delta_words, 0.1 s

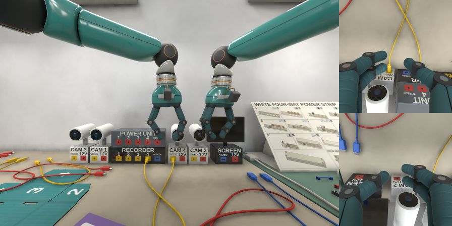R 155 67 369, -5 100 8, -99 -4 -13, 20, tips 0 -19 145, 12 18 146, -12 19 147. L -6 68 347, 2 100 7, -100 2 0, 27, tips 0 22 146, 12 -22 146, -12 -21 147. Base. Head 7 0. Camera 1061, 0 0 100, 100 0 0

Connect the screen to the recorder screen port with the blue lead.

R right 1 tipaway 0 close 1t500500501i500500500m500500500 L right 1 up 1 tipaway 0 close 1t500500500i500500500m500500500 B514473448
